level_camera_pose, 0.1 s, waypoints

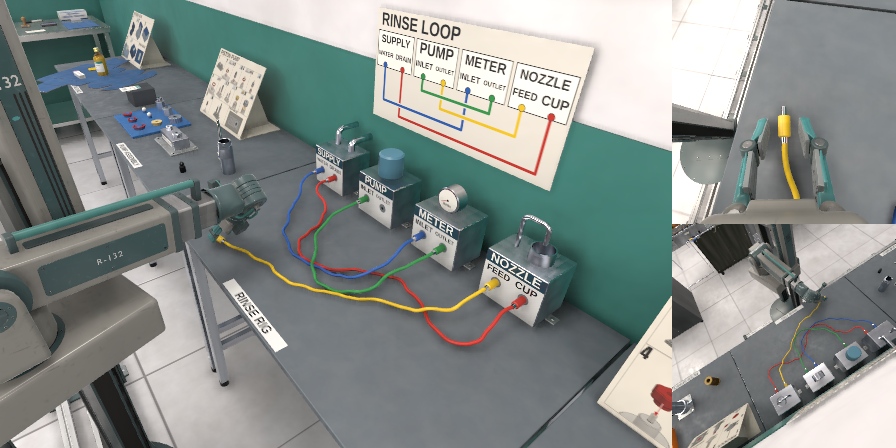R -316 691 971, -48 77 41, 65 0 76, 38. Base. Camera 726, 0 56 83, 100 0 0
R421673493452577541565500576038 B500500500

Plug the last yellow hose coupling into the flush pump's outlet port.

R421676493452578541565500576038
